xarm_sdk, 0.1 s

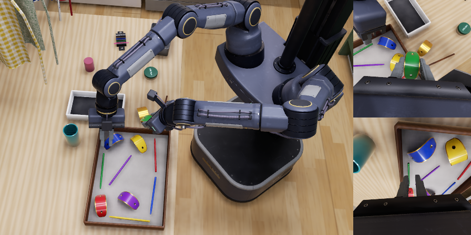R 739 -81 79, 27 30 -91, -86 51 -9, 15. L 586 -51 116, 15 -56 -82, -96 -26 0, 34. Camera 991 522 1270, -36 -39 -85, -80 59 6
right.set_servo_cartesian([738.8, -80.9, 79.5, -174.2, 23.2, -118.3])
right.set_gripper_position(113)
left.set_servo_cartesian([585.9, -51.3, 116.4, 179.7, -35.4, -74.5])
left.set_gripper_position(265)

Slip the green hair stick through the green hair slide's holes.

right.set_servo_cartesian([756.6, -73.4, 67.9, -173.5, 24.6, -123.5])
left.set_servo_cartesian([585.6, -51.1, 116.2, 179.6, -35.3, -74.3])
left.set_gripper_position(0)
